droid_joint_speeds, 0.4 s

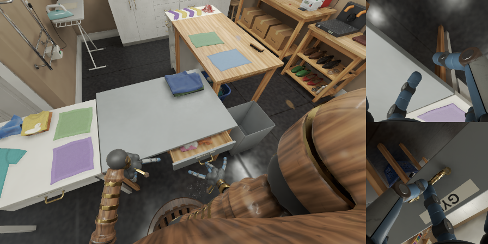R joints 87 -36 -5 89 66 -66 -120, 370 -307 703, 86 1 -50, 50 0 87, 0, tips 0 -12 182, 138 0 164, 1 2 180, -138 0 163. L joints -44 -17 22 126 2 -102 24, 438 151 901, 17 0 -98, -98 0 -17, 36, tips 0 28 179, 146 0 158, 0 -28 179, -143 0 160. Torso joints 533. Base. Head -20 56. Camera 96 -22 1766, 53 -19 -83, -34 -94 0

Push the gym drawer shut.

[0.08, 0.04, -0.23, -0.05, -0.06, 0.16, 0.07, 1.00, 0.000, 0.000, 0.000, 0.000, 0.000, 0.000, 0.000, 0.000, 0.000, 0.000, 0.000, 0.000, 0.00, 0.00, 0.00, -0.01, 0.00, 0.01, 0.00, 0.82, 0.000, 0.000, 0.000, 0.000, 0.000, 0.000, 0.000, 0.000, 0.000, 0.000, 0.000, 0.000, 0.003, 0.000, 0.000, 0.000, 0.00, 0.00]
